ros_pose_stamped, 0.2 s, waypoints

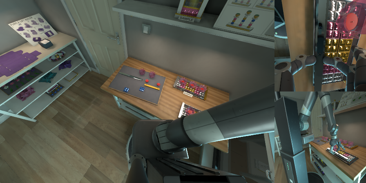R 178 -356 45, 17 -9 -98, 87 -46 19, 18, tips 0 -23 158, 30 96 176, 0 18 160, -30 106 172. Camera 9 157 825, 53 0 -85, 1 -100 0
pose: {position: {x: 0.1781, y: -0.3563, z: 0.0455}, orientation: {x: 0.854, y: 0.511, z: 0.049, w: 0.082}}
gripper: {position: 0.0180}
thumb: {thumb_x: 0.0000, thumb_y: -0.0234, thumb_z: 0.1583}
index: {index_x: 0.0303, index_y: 0.0955, index_z: 0.1761}
middle: {middle_x: 0.0000, middle_y: 0.0179, middle_z: 0.1599}
ring: {ring_x: -0.0303, ring_y: 0.1056, ring_z: 0.1719}

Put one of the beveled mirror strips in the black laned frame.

pose: {position: {x: 0.1791, y: -0.3573, z: 0.0394}, orientation: {x: 0.854, y: 0.511, z: 0.049, w: 0.082}}
gripper: {position: 0.0033}
thumb: {thumb_x: 0.0000, thumb_y: -0.0154, thumb_z: 0.1542}
index: {index_x: 0.0303, index_y: 0.0958, index_z: 0.1759}
middle: {middle_x: 0.0000, middle_y: 0.0060, middle_z: 0.1539}
ring: {ring_x: -0.0303, ring_y: 0.1081, ring_z: 0.1702}
